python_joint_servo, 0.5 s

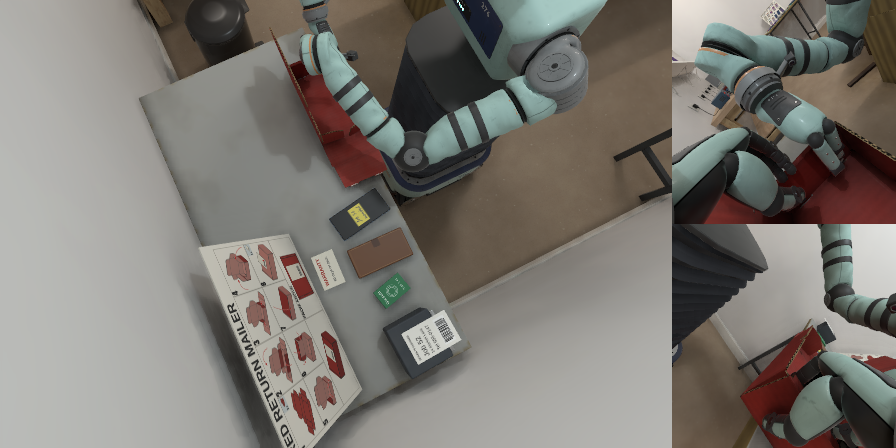R joints 25 23 2 123 115 -127 -11, 409 -151 829, 16 15 -97, -7 99 14, 5, tips 12 22 104, 17 40 105, 4 40 104. L joints 75 13 -47 85 96 -89 7, 455 -143 876, 0 -2 -100, 4 100 -2, 15, tips 13 -25 105, 18 -52 105, 4 -52 104. Torso joints 177. Base. Camera 660 413 1772, -8 -16 -98, -90 44 0
right.servo_j([0.433, 0.394, 0.028, 2.138, 2.010, -2.220, -0.185])
right.gripper.move(0.005)
right.move_thumb(0.012, 0.022, 0.104)
right.move_index(0.017, 0.040, 0.105)
right.move_middle(0.004, 0.040, 0.104)
left.servo_j([1.306, 0.218, -0.822, 1.490, 1.677, -1.549, 0.122])
left.gripper.move(0.015)
left.move_thumb(0.013, -0.025, 0.105)
left.move_index(0.018, -0.052, 0.105)
left.move_middle(0.004, -0.052, 0.104)
torso.move(0.177)
base.move(0.000, 0.000, 0.000)

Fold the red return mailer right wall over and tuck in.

right.servo_j([0.434, 0.397, 0.029, 2.141, 2.014, -2.219, -0.185])
right.gripper.move(0.000)
right.move_thumb(0.011, 0.027, 0.103)
right.move_index(0.017, 0.039, 0.104)
right.move_middle(0.004, 0.038, 0.103)
left.servo_j([1.298, 0.213, -0.835, 1.480, 1.668, -1.550, 0.120])
left.gripper.move(0.024)
left.move_index(0.018, -0.062, 0.107)
left.move_middle(0.003, -0.061, 0.109)
